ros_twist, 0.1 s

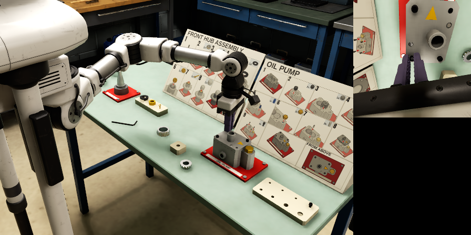R 705 -232 97, 0 0 -100, -98 -20 0, 9. Base. Camera -131 -783 717, 62 59 -51, 69 -72 1

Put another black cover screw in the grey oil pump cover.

twist: {linear: {x: 0.000, y: -0.001, z: 0.000}, angular: {x: 0.06, y: -0.03, z: -1.98}}
gripper: {position: 0.000}
cmd_vel: {linear: {x: 0.000, y: 0.000}, angular: {z: 0.00}}
